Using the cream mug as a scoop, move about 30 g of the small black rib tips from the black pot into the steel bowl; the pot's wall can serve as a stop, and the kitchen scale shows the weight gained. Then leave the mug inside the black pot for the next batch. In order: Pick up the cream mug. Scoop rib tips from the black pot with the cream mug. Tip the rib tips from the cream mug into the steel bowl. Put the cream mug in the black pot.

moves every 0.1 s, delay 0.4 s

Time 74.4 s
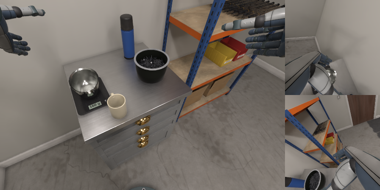C551 R558539334448548570585536538093t515490622i521603619m504605623r487605619l472601598e621555251 L424543349523543587579440509093t515510622i521397619m504395623r487394619l472398598e381551258

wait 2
Le499506505
Le499509509
Le500509510
Le500508508
Le500507507
Le500507507
Le501507508
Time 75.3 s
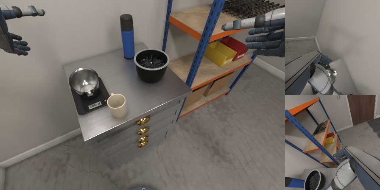C551 R558539334448548570585536538093t515490622i521603619m504605623r487605619l472601598e621556251 L424543349523543587579440509093t515510622i521397619m504395623r487394619l472398598e381553260

Le501508508
L500499504505501503500
L501498508512504507500
L502497511517506509500
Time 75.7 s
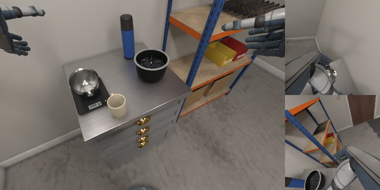C551 R558539334448548570585536538093t515490622i521603619m504605623r487605619l472601598e621556251 L424543349523543587579440509093t515510622i521397619m504395623r487394619l472398598e381556263

L504496513521507510500
L507496513523509510500
L510496513523511510500
L514497511523513510500
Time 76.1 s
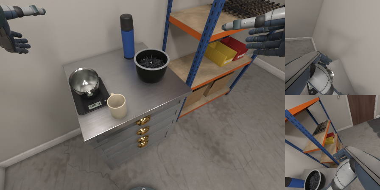C551 R558539334448548570585536538093t515490622i521603619m504605623r487605619l472601598e621555251 L424542351524537590582443502093t515510622i521397619m504395623r487394619l472398598e381560264

L518498510523514510500
L522501507521516510500
L526504505519518511500
L529508503517519511500
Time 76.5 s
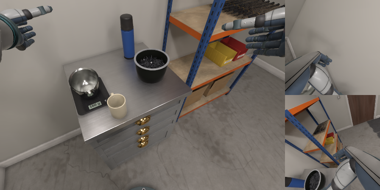C551 R558539334448548570585536538093t515490622i521603619m504605623r487605619l472601598e621555251 L427539357532510594588460474093t515510622i521397619m504395623r487394619l472398598e378566257

L532513501515521512500
L533518499512522514500
L533522498510522515500
L531527496507522516500
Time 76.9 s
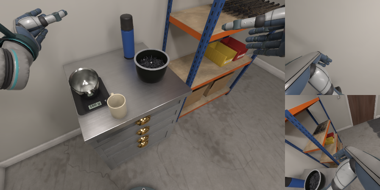C551 R558539334448548570585536538093t515490622i521603619m504605623r487605619l472601598e621555251 L437538360554488584583486445093t515510622i521397619m504395623r487394619l472398598e376571250

L529531495504521518500
L526534494502520519500
L523535494501520520500
L517532494501517518500
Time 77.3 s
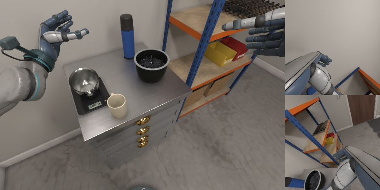C551 R558539334448548570585536538093t515490622i521603619m504605623r487605619l472601598e621555251 L453545359580487559561514422093t515510622i521397619m504395623r487394619l472398598e376573248

L512528495499513516500
L510526495498512516500
L509530495497512519500
L509533494498513522500
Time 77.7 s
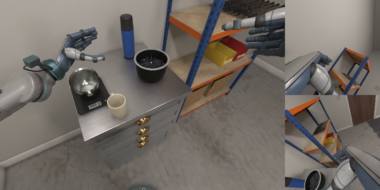C551 R558539334448548570585536538093t515490622i521603619m504605623r487605619l472601598e621555251 L465560355594510531527531409093t515510622i521397619m504395623r487394619l472398598e376574249

L507534493498514524500
Re500499500 L504534493497514525500e503502517
L502532493496513526500
L500532493496512527500
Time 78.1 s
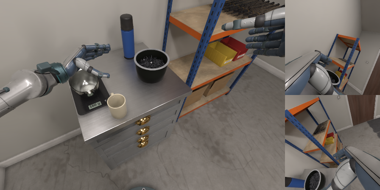C551 R558539334448548570585536538093t515490622i521603619m504605623r487605619l472601598e621555251 L470574352593534512500532405093t515510622i521397619m504395623r487394619l472398598e376574253

L499528494498511526500
L499526494498511524500
L498522495498509521500
L498518495498507517500
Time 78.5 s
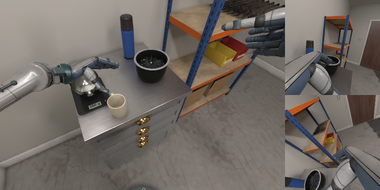C551 R558539334448548570585536538093t515490622i521603619m504605623r487605619l472601598e621555251 L472590348575566492470523407093t515510622i521397619m504395623r487394619l472398598e378574259

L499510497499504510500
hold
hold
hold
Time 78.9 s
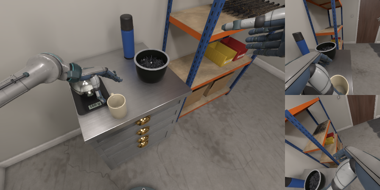C551 R558539334448548570585536538093t515490622i521603619m504605623r487605619l472601598e621555251 L470602345545587480451506413093t515510622i521397619m504395623r487394619l472398598e380573267

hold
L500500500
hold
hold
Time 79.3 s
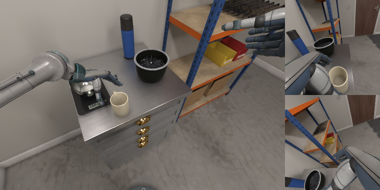C551 R558539334448548570585536538093t515490622i521603619m504605623r487605619l472601598e621555251 L470605344536591478447500415093t515510622i521397619m504395623r487394619l472398598e381572270

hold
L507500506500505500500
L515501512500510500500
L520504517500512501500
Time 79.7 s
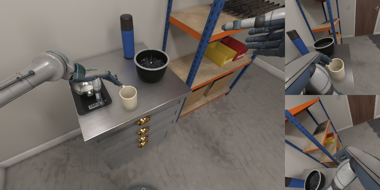C551 R558539334448548570585536538093t515490622i521603619m504605623r487605619l472601598e621555251 L470605344536591478447500415093t515510622i521397619m504395623r487394619l472398598e381572270

L522506519500513501500
L522509519500514500500
L520513517500513500500e521508529
L516517513500509500500e518512521
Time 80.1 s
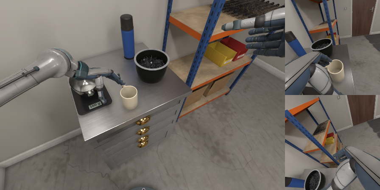C551 R558539334448548570585536538093t515490622i521603619m504605623r487605619l472601598e621555251 L473605346535590475441501419093t515510622i521397619m504395623r487394619l472398598e384572275

L512520510500506500500
L506522506500504500500
L503521502
L501520500
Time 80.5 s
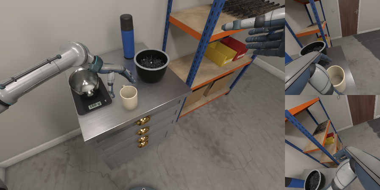C551 R558539334448548570585536538093t515490622i521603619m504605623r487605619l472601598e621555251 L482609354528591468426500433093t515510622i521397619m504395623r487394619l472398598e393574289

L500518500
L500515500
L500511500
L500507500
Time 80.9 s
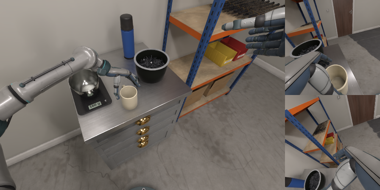C551 R558539334448548570585536538093t515490622i521603619m504605623r487605619l472601598e621555251 L485618357526590466422500438093t515510622i521397619m504395623r487394619l472398598e397578293

hold
hold
hold
Lt500488500i500511503m500512500r500512500l500508504
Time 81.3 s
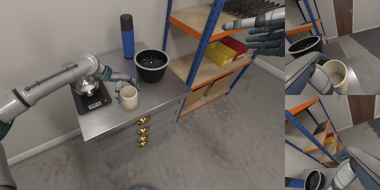C551 R558539334448548570585536538093t515490622i521603619m504605623r487605619l472601598e621555251 L486624357526591467422500438093t515510622i521397619m504395623r487394619l472398598e397580293

hold
Lt500489500i500503501m500512500r500511500l500508504
Lt500497500i500494498m500511500r500510499l501507503
Lt500493500i500501500m500501500r500502500l500502501
Lt501476499i499515503m500504500
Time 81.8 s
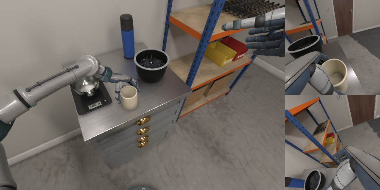C551 R558539334448548570585536538093t515490622i521603619m504605623r487605619l472601598e621555251 L486625357526591467422500438089t515505622i521401620m504401623r488400620l472402600e397580293

Lt502459494i499526503m500507499
Lt503454491i499526502m500510499
Lt504452490i499526502m500512499r500502500l500502501
Lt505450487i500525501m500515498r500506500l500505502
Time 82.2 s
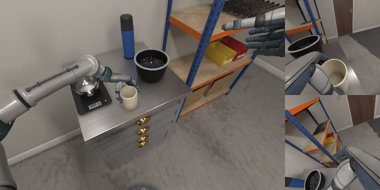C551 R558539334448548570585536538093t515490622i521603619m504605623r487605619l472601598e621555251 L486625357526591467422500438079t515500622i521401620m504410623r488410620l472409604e397580293

hold
hold
hold
hold
